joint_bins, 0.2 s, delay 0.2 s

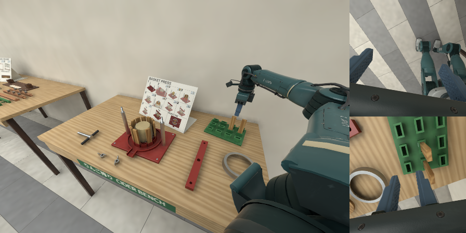R joints 109 84 -108 64 -89 91 -41, 377 -657 191, 1 0 -100, 35 -94 0, 28. L joints 129 67 -94 107 -64 115 37, 363 327 391, -1 -1 -100, -15 -99 1, 110. Torso joints 404. Base. Head -35 34. Camera 102 -51 551, 68 -48 -56, -58 -82 0

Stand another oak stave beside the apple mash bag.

113 109 126 90 141 119 108 65 128 129 128 129 128 128 128 255 128 128 128 128 128 128
